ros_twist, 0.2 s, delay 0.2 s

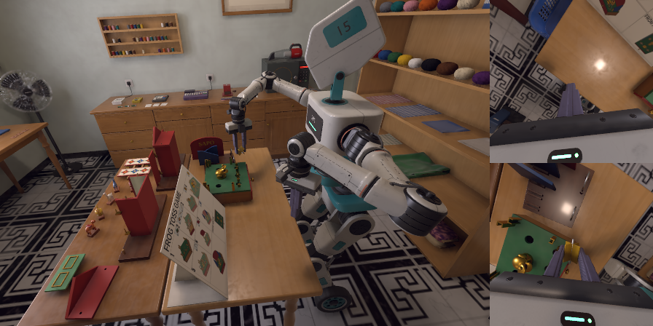R 462 -193 152, 0 -1 -100, -92 -39 0, 34. L 290 341 194, 0 0 -100, 76 -64 0, 0. Base. Camera 458 908 759, -1 -85 -53, -100 4 -5

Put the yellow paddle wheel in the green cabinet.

right_twist: {linear: {x: 0.035, y: 0.214, z: 0.062}, angular: {x: -0.03, y: 0.02, z: -0.60}}
right_gripper: {position: 0.031}
left_twist: {linear: {x: 0.000, y: 0.000, z: 0.000}, angular: {x: 0.00, y: 0.00, z: 0.00}}
left_gripper: {position: 0.000}
cmd_vel: {linear: {x: 0.000, y: 0.000}, angular: {z: 0.00}}
